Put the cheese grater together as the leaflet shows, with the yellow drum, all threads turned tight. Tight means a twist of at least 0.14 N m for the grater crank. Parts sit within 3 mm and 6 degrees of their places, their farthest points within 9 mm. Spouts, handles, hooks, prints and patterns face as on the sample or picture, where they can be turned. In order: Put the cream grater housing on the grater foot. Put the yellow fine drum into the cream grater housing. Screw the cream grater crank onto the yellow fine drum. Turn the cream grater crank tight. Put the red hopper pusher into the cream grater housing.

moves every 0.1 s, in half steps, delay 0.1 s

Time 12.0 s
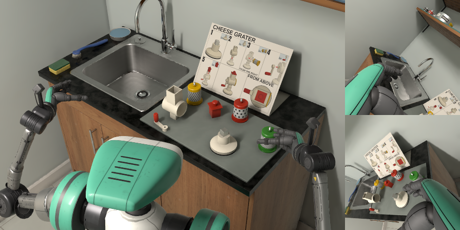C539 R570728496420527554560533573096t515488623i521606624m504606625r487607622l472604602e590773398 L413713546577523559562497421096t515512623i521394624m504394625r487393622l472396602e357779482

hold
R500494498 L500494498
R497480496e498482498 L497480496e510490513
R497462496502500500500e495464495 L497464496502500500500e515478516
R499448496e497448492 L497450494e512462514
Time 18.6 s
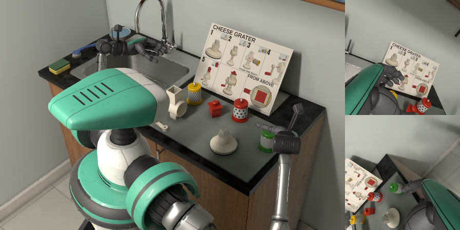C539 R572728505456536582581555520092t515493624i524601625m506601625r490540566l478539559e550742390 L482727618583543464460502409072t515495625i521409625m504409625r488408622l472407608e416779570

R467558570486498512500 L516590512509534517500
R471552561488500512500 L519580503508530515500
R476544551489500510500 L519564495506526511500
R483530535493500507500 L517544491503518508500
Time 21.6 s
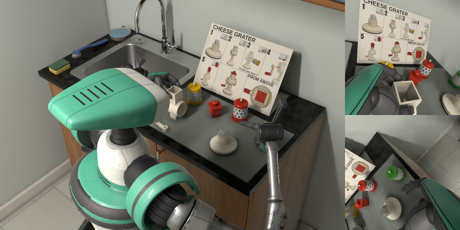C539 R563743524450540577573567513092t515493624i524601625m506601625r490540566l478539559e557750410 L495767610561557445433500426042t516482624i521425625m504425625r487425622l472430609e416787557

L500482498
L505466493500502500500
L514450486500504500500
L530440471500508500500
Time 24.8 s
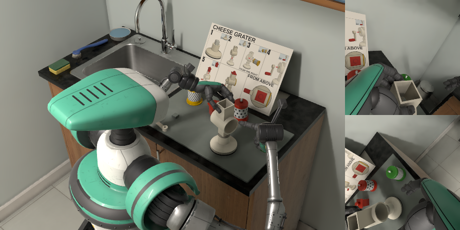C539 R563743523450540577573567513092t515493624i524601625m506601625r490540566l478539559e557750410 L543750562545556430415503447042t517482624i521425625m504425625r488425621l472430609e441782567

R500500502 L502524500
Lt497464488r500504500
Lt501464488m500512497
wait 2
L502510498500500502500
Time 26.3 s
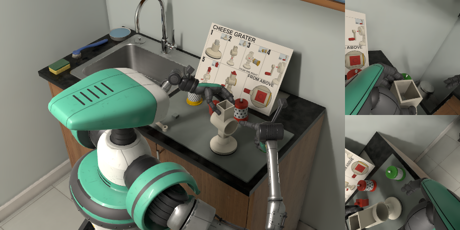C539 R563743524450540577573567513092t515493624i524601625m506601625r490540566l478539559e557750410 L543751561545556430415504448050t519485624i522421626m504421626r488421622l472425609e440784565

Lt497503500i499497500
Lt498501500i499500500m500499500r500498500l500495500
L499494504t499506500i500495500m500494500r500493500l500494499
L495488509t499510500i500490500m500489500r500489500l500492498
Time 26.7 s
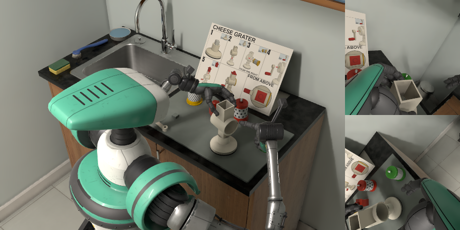C539 R563743524450540577573567513092t515493624i524601625m506601625r490540566l478539559e557750410 L543751561545556430415504448064t516493624i521414626m504414626r488414622l473413609e440784565

L487478518500496500500l500492497
L478468530500492502500
L467462548500488502500
L456462564500484500500
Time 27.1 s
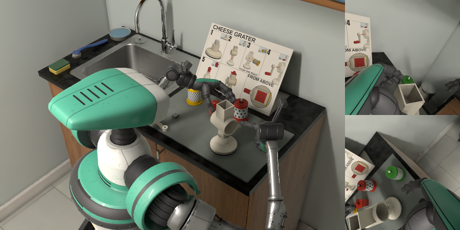C539 R563743524450540577573567513092t515493624i524601625m506601625r490540566l478539559e557750410 L541747565547556432416503445083t515502624i521404626m504404626r488404622l473404606e440782568

L448468579500480500500
L441478589498478502500
L438490595498478502500
L441500597500480502500e468496505
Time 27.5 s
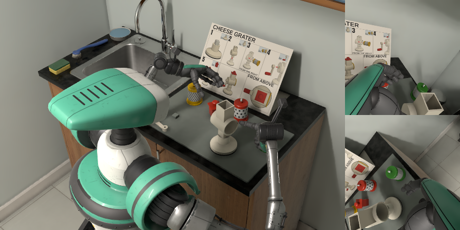C539 R563743524450540577573567513092t515493624i524601625m506601625r490540566l478539559e557750410 L530740582556556439425502434084t515503624i521404626m504403626r488403622l473402606e434779572

L443508596500480502500e474498502
L443514598500480502500
L443520598500480502500
L447526596500480502500
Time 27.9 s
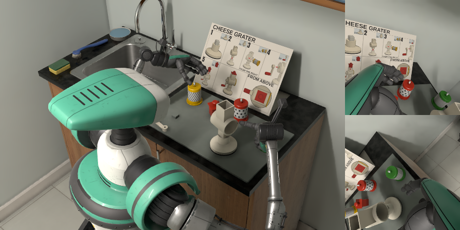C539 R563743524450540577573567513092t515493624i524601625m506601625r490540566l478539559e557750410 L518741604564556448436501423084t515503624i521404626m504403626r488403622l473402606e427778573

L451534595500480502500
L455542594500478502500
L463554587498476502500
L474562579498474502500
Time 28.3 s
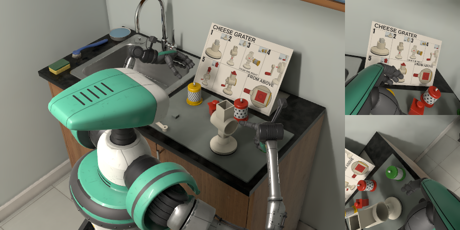C539 R563743524450540577573567513092t515493624i524601625m506601625r490540566l478539559e557750410 L507749625571557458449501414084t515503624i521404626m504403626r488403622l473402606e422778573

L488564563500474502500
L501560542500476502500
L508548523500482502500
L510534511500488502500
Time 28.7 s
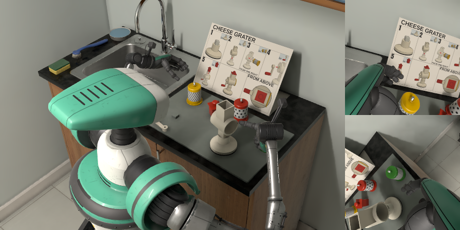C539 R563743524450540576573567512092t515493624i524601625m506601625r490540566l478539559e557750410 L503762640576558471465499406084t515503624i521404626m504403626r488403622l473402606e421780569

L507516503
hold
L500498500500498500500
L500498500
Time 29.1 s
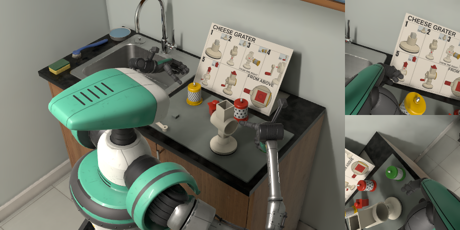C539 R563743524450540577573567513092t515493624i524601625m506601625r490540566l478539559e557750410 L505767641577558475470499405084t515503624i521404626m504403626r488403622l473402606e422782567

hold
L502502498t500497500i500502500m500502500r500502500l500502501
L508508497t500495500i500504500m500504500r500505500l500504502
L513518496m500504500
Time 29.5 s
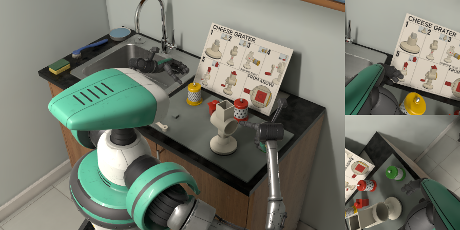C539 R563743524450540577573567513092t515493624i524601625m506601625r490540566l478539559e557750410 L505767641578558476471499404083t515502624i521404626m504404626r488404622l473403606e422782567

L523532492t500497500i500501500m500501500
L533544489t500488500i500505500m500503499
L537548488t500497500i500501500m500501500
L533546491t500502500m500501500
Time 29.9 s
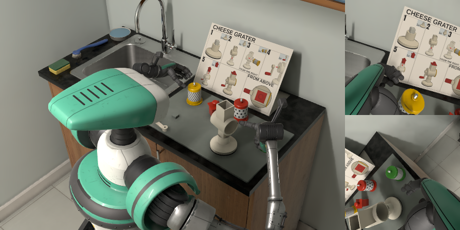C539 R563743524450540576573567512092t515493624i524601625m506601625r490540566l478539559e557750410 L510773640577558476471499404073t515496625i521408626m504407625r488408622l473406608e424784565

L529538491
L521530493t500498500i500502500m500503500r499503500l500502501
L513520494t500489500i500508500m500509500r499508500l500508502
L508512497i500511500m500512500r500512500l500512501
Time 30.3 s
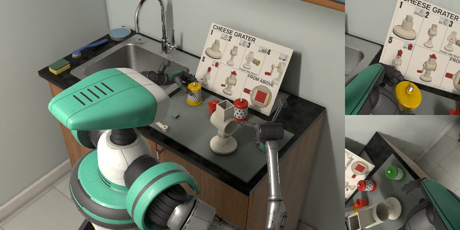C539 R563743524450540576573567512092t515493624i524601625m506601625r490540566l478539559e557750410 L516782638577558476471499404073t515496625i521409626m504409625r488409622l473407608e426786562

Lt500490500i500511500m500512500r500512500l500511501
Lt500503500i500511500m500512500r500512500l500510500
Lt500494499i500502499m500501499r500502500l500502500
Lt501477497i500506499m500502499
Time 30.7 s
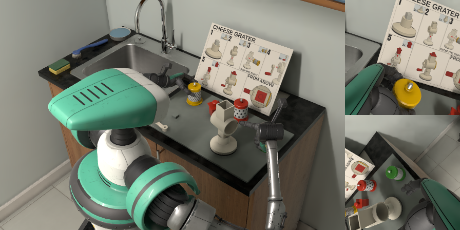C539 R563743524450540577573567513092t515493624i524601625m506601625r490540566l478539559e557750410 L517784637578558476471499404055t515490625i521420626m504419626r487423622l473421610e427787561

Lt502460491i500511498m500503498
L500500500t502462491i500516498m500508499r500503499
Lt501463490i499521497m500514498r501507499l500501500
Lt501465490i499523496m500515497l500503500
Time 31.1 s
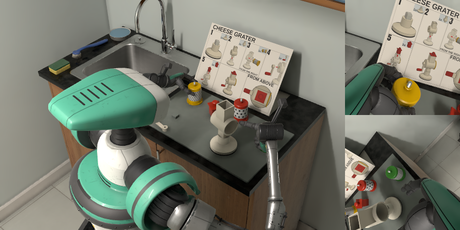C539 R563743523450540577573567513092t515493624i524601625m506601625r490540566l478539559e557750410 L517784637577558476471499404053t516485624i521418625m504417625r487421622l473421609e427787561

hold
Lr500507499
hold
L500498500
R499496504503500504500 L500492500
R500490510506502511500 L500484498498500498500
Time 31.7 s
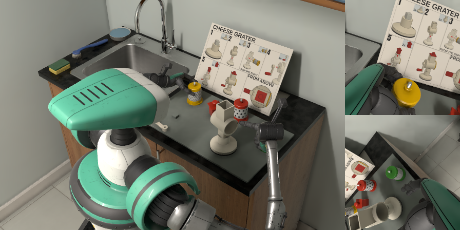C539 R563743524450540577573567513092t515493624i524601625m506601625r490540566l478539559e557750410 L517783638577559476471499404052t516486625i521419625m503418625r487422622l473423609e427787561

R499484518509506521500 L501466496491500495500
R498478525513508530500 L505450491485500494500
R499472531516508538500 L509436480474500490500t500463489i500521496
R500468535517510542500 L515428467465500485500
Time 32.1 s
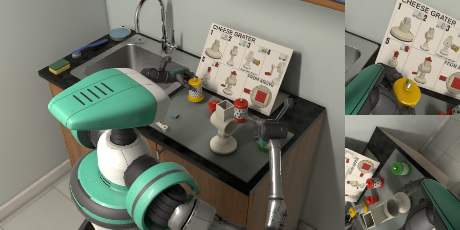C539 R563739528447524581560578516092t515493624i524601625m506601625r490540566l478539559e557752413 L518775636579554471471492405052t516486625i521419625m503418625r487422622l473423609e428786563

R498468537519510543500 L523422454461500482500
R494468539522510545500 L527424441459500482500
R491468544520512545500e490530538 L531430430459502482500
R489470546519512543500 L536434423461502484500
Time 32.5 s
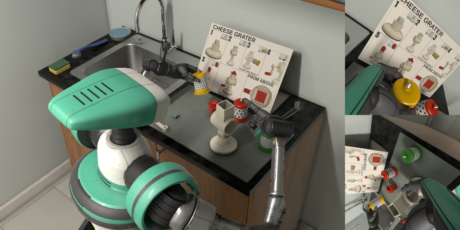C539 R562731537450495586532591524092t515493624i524601625m506601625r490540566l478539559e557756420 L524758624585532459469468411052t516486624i521419625m503418625r487422622l473423609e434785565

R487474545518510538500 L538436421465500485500
R484480541515508532500 L538442419467500485500
R487486531510506525500 L539442417467502485500
R491492520507504515500 L539444415467502485500
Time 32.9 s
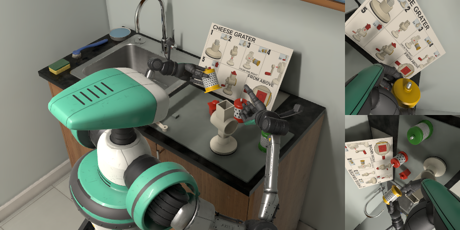C539 R559724547460472587509594534092t515493624i524601625m506601625r490540566l478539559e555761428 L532744607588511453464449422052t516486624i521419625m503418625r487422622l473423609e442786561

R495496509503502508500 L539442415467500485500e537504478
L541442414468500487500e523500490
L541442414468502487500e512496502
L537442417467502485500t499463490i499520497m501513498r501507499e509494505
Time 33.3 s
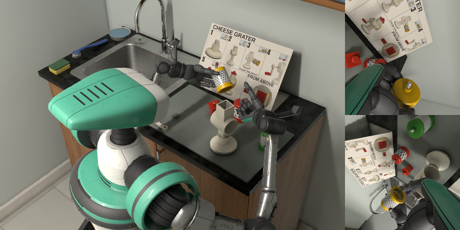C539 R559724548463468587504593536092t515493624i524601625m506601625r490540566l478539559e554763430 L541731588588490453458436436052t516486624i521419625m503418625r487422622l473423609e450787557

L533448426469502487500e513494504
L529454439474500488500e513494506
L521466456480500491500e506494509
L512478472487500494500e503496506
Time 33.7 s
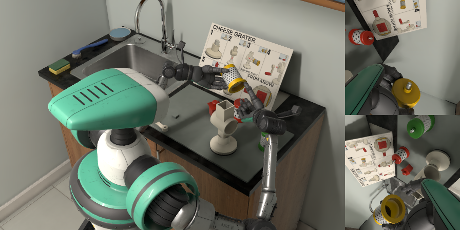C539 R559724548463468587504593536092t515493624i524601625m506601625r490540566l478539559e554763430 L548719573586472457452428450052t514486624i521419625m504418626r487422622l473423609e452785558

L504490487
hold
hold
hold
R499496506500498500500
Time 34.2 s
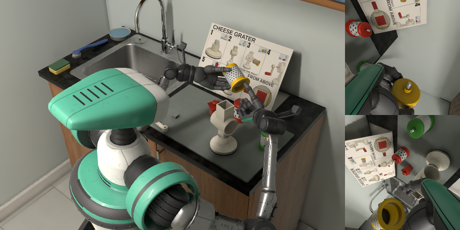C539 R559724548463468587504593536092t515493624i524601625m506601625r490540566l478539559e554763430 L549718571585469458451427453052t514486624i521419625m504418626r487422622l473423609e453785558

R496494513500496498500t500503500i500497500m500497500 L500498500t502463490m501513497
R492490524498496498500t500504501i500498500m500498500l501500500
R489486530t500512502i500495501m500495500r500500498l501500498
R487486531t500502500i500499500m500499500r500501500l501500500
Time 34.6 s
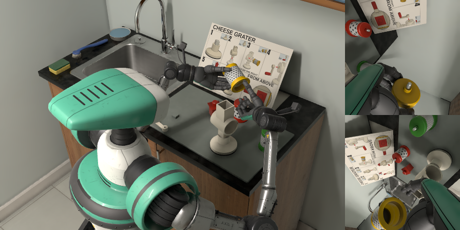C539 R558722551461469587504593535088t515496624i524598625m506599625r490540566l478539559e555762433 L549717571585469458451427453052t515486624i521419625m504418625r487422622l473423609e453785558

R486490529t500506500i500497500m500497500r500500499l500500499
R489492520500498500500t500496499i500500499r500500501l500500501
R494494513t500502499i500495500m501492500
R497496507t500507499i500490500m501488500
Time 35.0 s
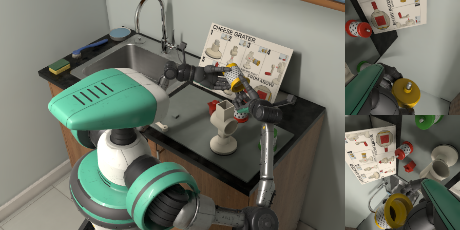C539 R555720557460469587504594535079t515502625i524596626m506596625r490540565l479539559e555760439 L549717571585469458451427453052t515486624i521419625m504418625r487422622l473423609e453785558

Rt500510500i500488500m500488500
Rt499512500i500489500m500488500
R500500498t500499500i500501500m500495500
Rt500504500i500499500m500499500
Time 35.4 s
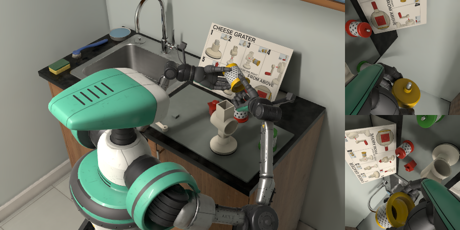C539 R555720558460469586504594535063t515507624i524586625m506583625r490540566l479539559e555759440 L549718571585469458451427453052t515486624i521419625m504418625r487422622l473423609e453785558

Rt501513500i499494500m500497499r500500498l500500498
Rt501522498i499489499m500493498r500500497
Rt501523498i499489500m500490498l501500497
Rt501523497i499488499m500489498r500500497
Ri499488499r500500497l501501498
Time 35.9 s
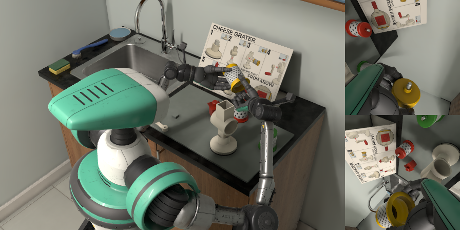C539 R555720558460469586504594535059t515509624i524585625m506582625r490540563l479539557e555759440 L549718571585469458451427453052t515486624i521419625m504418625r487422622l473423609e453785558

Rl500500498
Rr500500497l500500498
Lt502472494i500515498m500510498r501505499
Rr500501497l500501498 Lt500490499i500505500m500503500r500502500
Lt500501500i500499500m500499500r500499500l500499500
Lt500501500i500499500m500499500r500499500l500498500
Rr499501498l500501498 Lt500501500i500498500m500498500r500498500l500497500
Lt501502500i500498500m500498500r500498500l500497500
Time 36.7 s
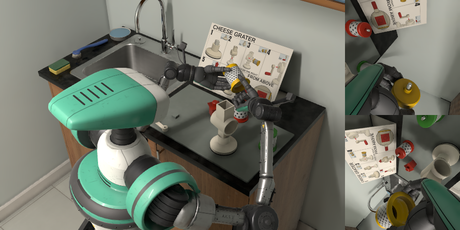C539 R555720558460469586504594535058t515509624i524584625m506582625r490541558l479541553e555759440 L549718571585469458451427453057t514488624i521417625m504416626r487420622l473423609e453785558

Lt501506500i500495500m500495500r500494500l500493500
Rm500489498r500502499 Lt501512499i500490500m500490500r500489500l500487499
Lt500509500i500492500m500493500r501491500
Lt500504500i500497500m500498500
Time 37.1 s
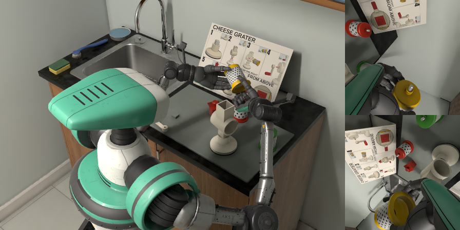C539 R555720558460470586504594535056t515511624i524584625m506581625r490542556l478542551e555759440 L549717571585469458451427453068t515494624i521412626m504411626r487414622l472414609e453785558

Lt500503500i500498499m500499499r500495500l500496498
R501500496 L496500503t500507500i500493500m500493500r500491500l500493497
R505502491 L491500508
R507508481498500498500 L484500515502502500500
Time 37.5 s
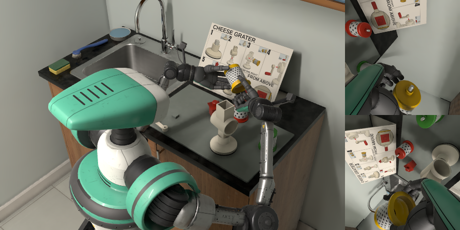C539 R555720558460469586504594535056t515511624i524584625m506581625r490543556l478542551e555759440 L549717571585469458451427453081t515501624i521405625m504406625r487405622l473407608e453785558

R511516470496498499500 L477500522506506501500t500502500i500499500m500498500r500498500l500497498
R518528459493496497500 L470502529514510500500t500506499i500494499m500493500r500493500l500494497
R522540450491494495500 L465504532524516500500
R523552444491494493500 L459508533533522501500l499494497
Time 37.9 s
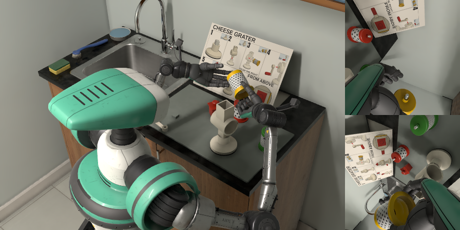C539 R558724551459473587505595532056t515511624i524584625m506581625r490543556l478542551e555760434 L544718575584471453449429452094t515508624i521399625m504399626r487399622l473401605e450784561

R521562444489494494500 L455512534538526500500
R520570446487494494500 L449520533542530499500
R518574448487494494500 L444526529544530499500
R517578453489494494500 L439532526544530499500
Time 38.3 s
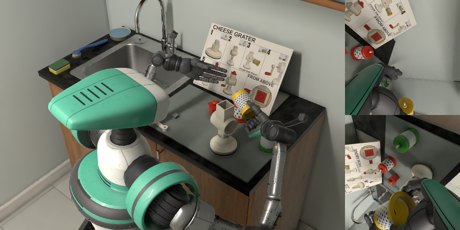C539 R563738539454482587508597524056t515511624i524584625m506581625r490543556l478542551e554763422 L534721582573487432439444445096t515512623i521394624m504394626r487394622l472396602e442781568

R513578457489494492500 L437536522545532501500
R507576468485494492500 L436542518545532501500
R501572480483494493500e492508489 L435546515544530499500
R491560497485494492500 L435550513544530499500
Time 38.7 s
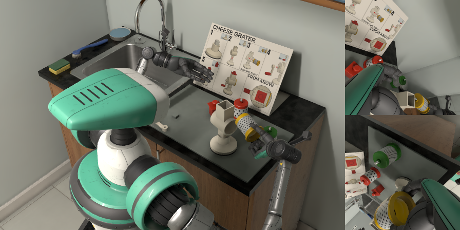C539 R565755531450493586513598515056t515511624i524584625m506581625r490543556l478542551e551764413 L520730586555512417426462445096t515512623i521394624m504394626r487394622l472395602e433779572

R484542513489494494500 L437552510545532501500
R480524524491496495500 L438554508545532501500e454490505
R480510528495498497500 L440554506545530501500e440484506
R483502523 L442554503547530501500e430478507
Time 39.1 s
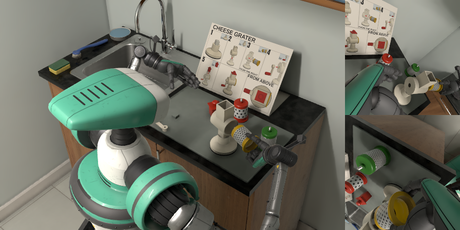C539 R563766532446503584517598507056t515511624i524584625m506581625r490543556l478542551e550766416 L505743588535540416414479454096t515512623i521394624m504394626r487394622l472395602e425778573

R490498516 L447552498544532499500e438480504
R495498507 L453550497544532499500e441478501
Rt502519498i498488499 L459548499545532501500e451480498
L465544496545532501500e467488495
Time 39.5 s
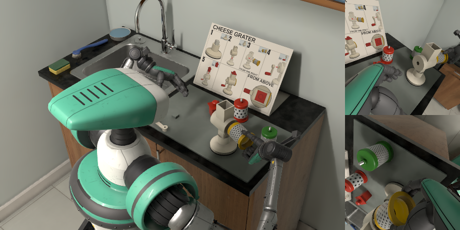C539 R560766536446504584517598506056t515511624i524584625m506581625r490543556l478542551e551766419 L492755589518567428405493470096t515512623i521394624m504394626r487394622l472395602e411773574

L473540494543530501500
L481532495538526500500e477494496
L487526496534522499500e468480501
L491518497524516500500e474482502
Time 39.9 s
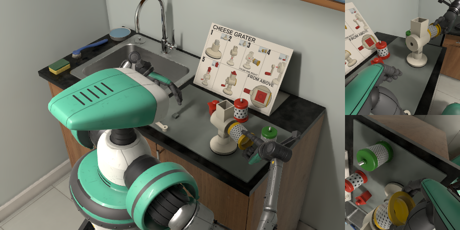C539 R560766536446504584517598506055t516511624i524583625m506581625r490543556l478542551e551766418 L486765589504586450400499491096t515512623i521394624m504394626r487394622l472395602e404771572

L495510497514512502500e490490502
L500504498508506501500e498498500
L500500500
hold
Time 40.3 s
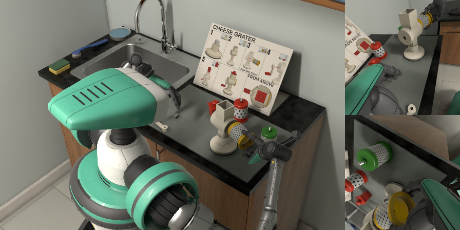C539 R560766536446504584518598506055t516511624i524583625m506581625r490543556l478542551e551766418 L484768589499592462400499500096t515512623i521394624m504394626r487394622l472395602e401769573

hold
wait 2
Lm500501500
Li498500500m500517499r500507501l500502501
Li496500500m501546485r500535497l502520507
